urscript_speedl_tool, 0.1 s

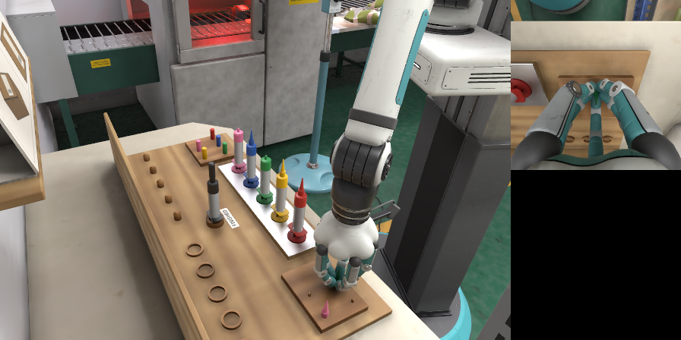R 155 545 460, 0 100 0, -45 0 -90, 9, tips 0 -12 148, 12 -4 148, 8 11 148, -8 10 148, -12 -4 147. Base. Camera 588, 1 56 83, 100 -1 0

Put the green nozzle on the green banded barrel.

speedl(in_tool([0.005, -0.002, -0.015, 0.00, 0.00, 0.00]), a=5)
rq_move(255)
set_thumb([0.000, 0.046, -0.015])
set_index([-0.054, 0.022, -0.024])
set_middle([-0.031, -0.051, -0.025])
set_ring([0.030, -0.040, -0.025])
set_little([-0.005, -0.007, -0.026])
set_base([0.000, 0.000, 0.00])
